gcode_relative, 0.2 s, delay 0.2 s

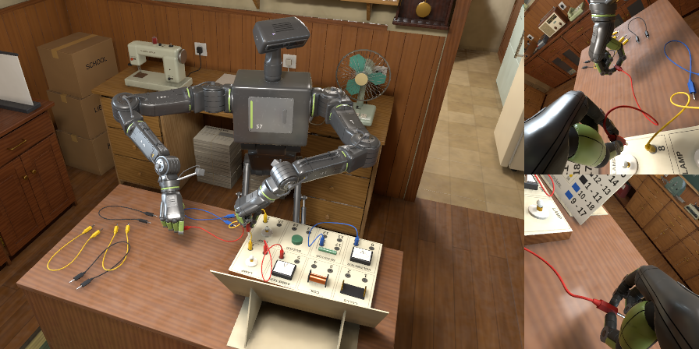R 481 -268 857, 1 5 -100, 97 25 2, 1, tips 17 35 106, 19 57 108, 7 45 62, -10 42 56, -22 42 51. L 511 -44 937, 0 0 -100, -8 100 0, 0, tips 15 -36 125, 16 -57 126, 7 -45 63, -10 -43 55, -22 -42 51. Base. Camera 1494 65 1827, -81 -6 -58, -8 100 1

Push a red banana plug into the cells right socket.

T1 G91 G1 X2.1 Y46.3 Z11.6 A3.8 B-1.5 C-6.2 S0.0
T2 G91 G1 X7.7 Y47.7 Z-3.0 A0.0 B-0.1 C11.9 S0.1
